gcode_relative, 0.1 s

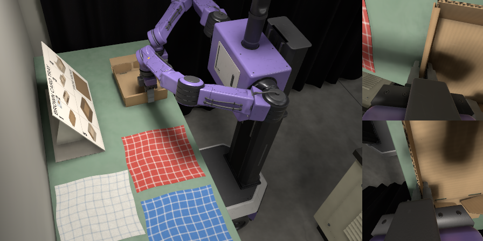R 318 -317 22, 0 -1 -100, 100 3 0, 6. L 395 -157 27, -1 21 -98, 3 -98 -21, 20. Base. Camera 706 937 1185, -26 -60 -75, -94 33 7

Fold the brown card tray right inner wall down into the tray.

T1 G91 G1 X0.0 Y0.0 Z0.0 A0.0 B0.0 C0.0 S0.2
T2 G91 G1 X0.1 Y-1.0 Z0.9 A-2.2 B0.1 C0.0 S34.0
